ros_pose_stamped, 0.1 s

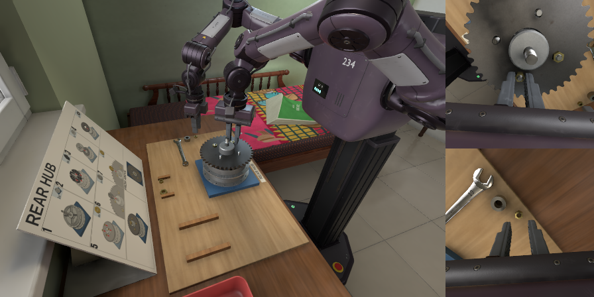R 459 -292 60, 0 0 -100, -56 -83 0, 24. L 390 -85 129, 0 0 -100, 80 -60 0, 14. Base. Camera 633 459 552, -28 -74 -61, -94 34 2
right_pose: {position: {x: 0.4590, y: -0.2924, z: 0.0595}, orientation: {x: 0.956, y: -0.294, z: -0.001, w: 0.001}}
right_gripper: {position: 0.0243}
left_pose: {position: {x: 0.3898, y: -0.0846, z: 0.1286}, orientation: {x: 0.896, y: 0.445, z: 0.000, w: 0.001}}
left_gripper: {position: 0.0138}
base: {forward: 0.0000, left: 0.0000, turn_left: 0.000}

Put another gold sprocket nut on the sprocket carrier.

right_pose: {position: {x: 0.4604, y: -0.2925, z: 0.0380}, orientation: {x: 0.955, y: -0.297, z: 0.000, w: 0.000}}
left_pose: {position: {x: 0.3891, y: -0.0846, z: 0.1289}, orientation: {x: 0.894, y: 0.448, z: -0.001, w: 0.000}}
left_gripper: {position: 0.0288}
base: {forward: 0.0001, left: 0.0000, turn_left: 0.000}
